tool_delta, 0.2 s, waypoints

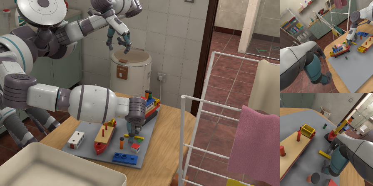R 29 878 1187, -1 100 0, 21 1 98, 16, tips 24 33 133, 25 84 135, 8 54 93. L -69 587 1532, 0 100 0, -90 0 44, 40, tips 21 -17 145, 22 -100 147, 9 -54 93. Camera 891, 3 48 88, 100 -7 0

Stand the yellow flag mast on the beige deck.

R500500503500498501499t500500500i500499500m500500500 L501500499500501499499t499499500i500500499m500500500
